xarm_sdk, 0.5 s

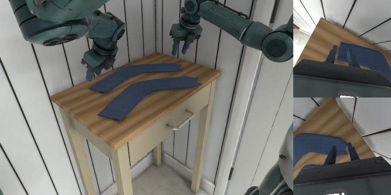R 555 -275 870, 37 -9 -92, -36 -93 -6, 35. L 629 85 869, 54 9 -83, 28 -96 7, 33. Base. Camera 10 391 1192, 63 -56 -54, -68 -74 -3
right.set_servo_cartesian([555.4, -274.7, 869.5, -176.6, -22.4, -22.3])
right.set_gripper_position(271)
left.set_servo_cartesian([628.8, 84.7, 868.7, 174.9, -33.1, 19.0])
left.set_gripper_position(255)
base.move(0.0, 0.0, 0.0)

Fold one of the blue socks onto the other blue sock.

right.set_servo_cartesian([555.5, -275.1, 869.7, -176.6, -22.4, -22.3])
left.set_servo_cartesian([628.7, 84.6, 868.9, 174.9, -33.2, 19.0])
base.move(0.4, 0.1, -0.2)
